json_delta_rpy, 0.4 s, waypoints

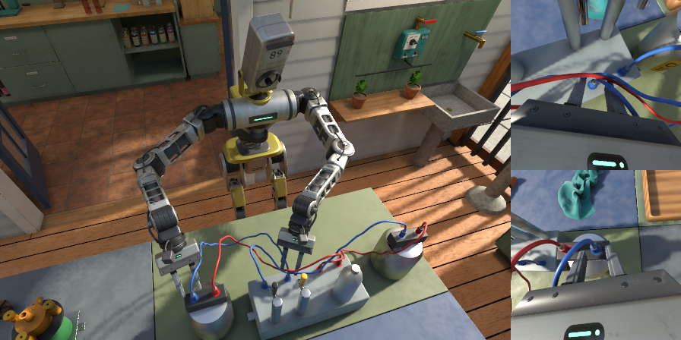R 652 -379 233, 64 12 -76, 18 -98 0, 34. L 640 -77 144, 52 -37 -77, -57 -82 1, 34. Base. Camera 999 -289 1016, -67 19 -72, 28 96 -1

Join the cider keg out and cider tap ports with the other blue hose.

{"right": {"position": {"x": -61.3, "y": -25.2, "z": 47.9}, "rotation": {"roll": -2.0, "pitch": 9.0, "yaw": -0.2}}, "left": {"position": {"x": -57.1, "y": 26.6, "z": 66.1}, "rotation": {"roll": 5.4, "pitch": 7.4, "yaw": 0.4}}}
